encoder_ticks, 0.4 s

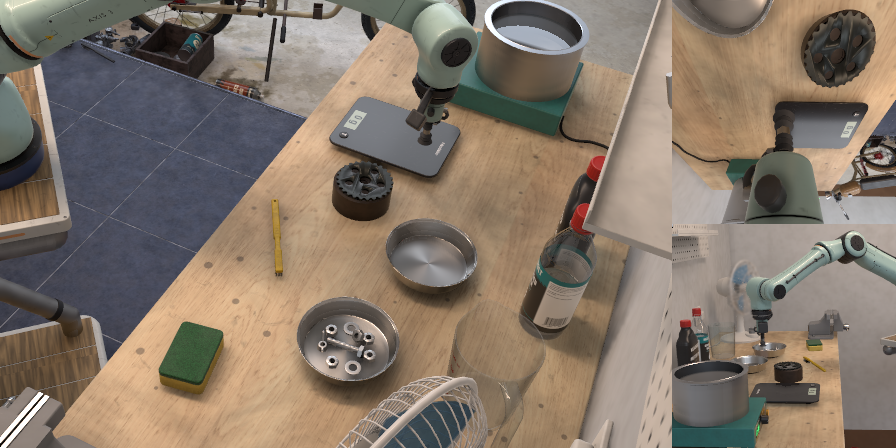R joints 23 56 22 63 -21 64 -60, 947 -277 137, 0 0 -100, -86 51 0, 40. Camera 388 -1170 971, 30 64 -71, 94 -35 8
2311,2685,2304,2768,1812,2780,1361,40

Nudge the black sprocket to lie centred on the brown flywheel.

2311,2684,2306,2759,1812,2791,1359,40
